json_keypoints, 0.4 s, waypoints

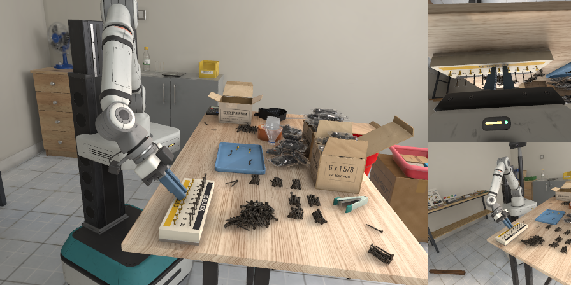R 558 -333 46, 56 33 -76, -49 87 2, 12. Base. Camera 969 -876 412, -48 81 -33, 85 52 4
{"arm": {"points": [490.7, -372.6, 137.2, 566.3, -347.4, 46.1, 550.6, -319.1, 46.6]}, "base": [0.0, 0.0, 0.000]}

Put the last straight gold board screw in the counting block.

{"arm": {"points": [473.5, -382.3, 182.3, 558.9, -374.6, 90.8, 523.7, -311.4, 92.0]}, "base": [-0.2, 0.0, 0.000]}
